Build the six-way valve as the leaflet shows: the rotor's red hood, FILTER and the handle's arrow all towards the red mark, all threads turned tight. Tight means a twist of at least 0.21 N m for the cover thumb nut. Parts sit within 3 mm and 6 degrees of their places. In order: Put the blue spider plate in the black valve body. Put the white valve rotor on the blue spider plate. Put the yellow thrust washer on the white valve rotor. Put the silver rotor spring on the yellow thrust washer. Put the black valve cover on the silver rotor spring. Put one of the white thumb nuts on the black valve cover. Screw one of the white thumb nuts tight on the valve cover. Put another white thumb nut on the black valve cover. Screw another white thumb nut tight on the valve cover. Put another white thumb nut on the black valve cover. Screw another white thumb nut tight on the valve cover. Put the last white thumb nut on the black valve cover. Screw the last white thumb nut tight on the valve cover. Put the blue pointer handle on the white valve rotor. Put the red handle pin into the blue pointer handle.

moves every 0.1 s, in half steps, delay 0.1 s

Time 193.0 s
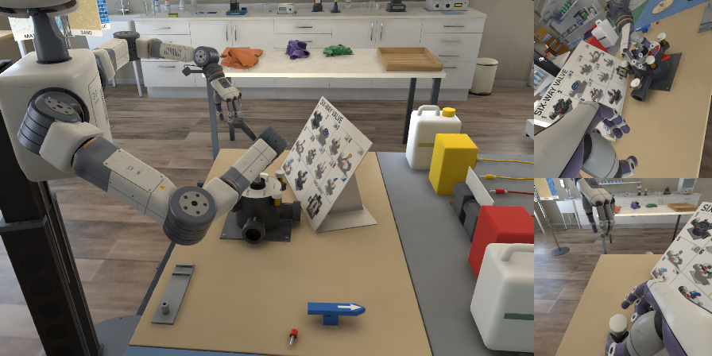C528 R482648538450585517533501594035t515512624i515581625m507543574r490541564l478539558e462618434 L467632605500600500429500570035t515478624i523429625m507428625r490460566l479460559e376578654

R488494497482500448500
R488496493485500451500m499501501
R488498488486500457500
R486498485486500461500e504480489
R498496476490500471500e501480479
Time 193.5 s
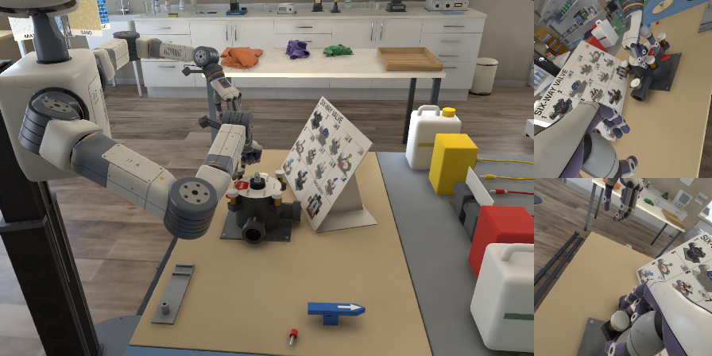C528 R480648536491599504533500594035t515512624i515581625m506544574r490541566l479539560e464612431 L467632605500600500429500570035t515478624i523429625m507428625r490460566l479460559e376578654

R522498459
R530502450
R517502456500500500500
R485500477
R461500500
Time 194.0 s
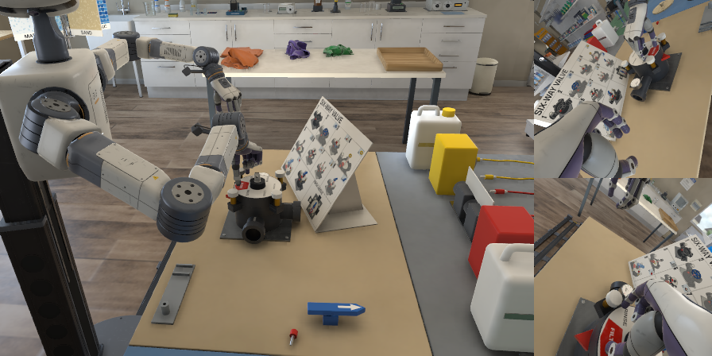C528 R484647526501600501533499594036t515512624i516582625m506544575r490541566l479539560e461610422 L467632605500600500429500570035t515478624i523429625m507428625r490460566l479460559e376578654

R444500520
R437502535i501500500
R440502546
R475502543i501513501
R513502526i500504500
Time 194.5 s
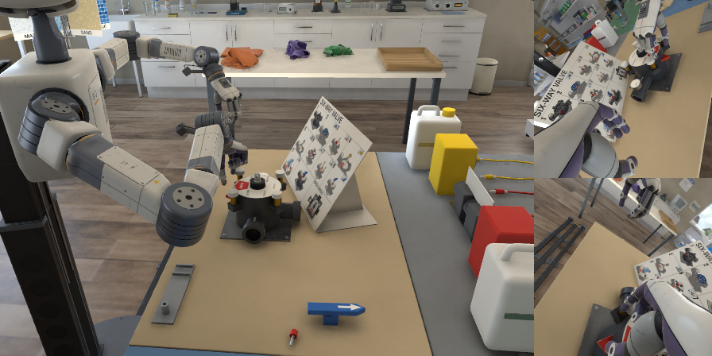C528 R472647532501600501534499594035t515512624i515580625m506544574r490541566l479539560e462613428 L467632605500600500429500570035t515478624i523429625m507428625r490460566l479460559e376578654

R544502500i500501500
R556500480
R557498466i500499500
R547500460i498493500
R520502463i499489500
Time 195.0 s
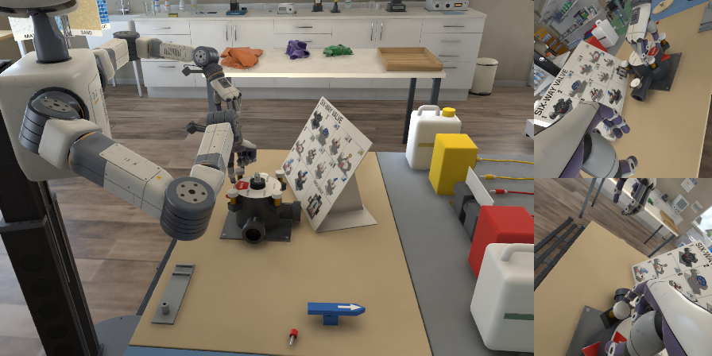C528 R483647530501600500533500594038t515512624i515587625m506544575r490541566l479539560e462611425 L467632605500600500429500570035t515478624i523429625m507428625r490460566l479460559e376578655

R487502478i500496500
R459500499i500499500
R442500519i500501500e504502509
R437500535
R446500545i502509501
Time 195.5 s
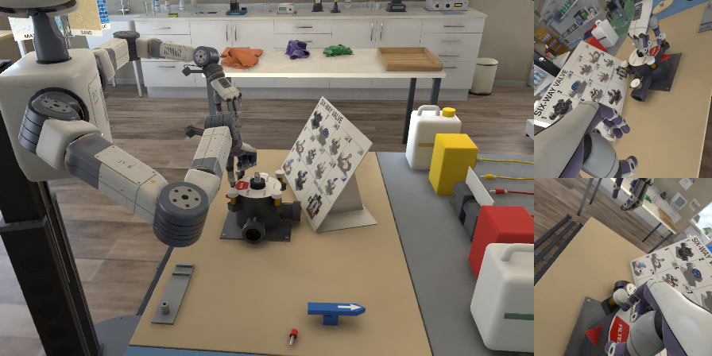C528 R477647527501600501534499594030t515513624i514571624m506544574r490541566l479539560e461611424 L467632604500600500429500570035t515478624i523429625m507428625r490460566l479460559e376578654

R477504542i501513502
R516502524i500504500
R542500499i499500500
R554498479i499498500
R557500466
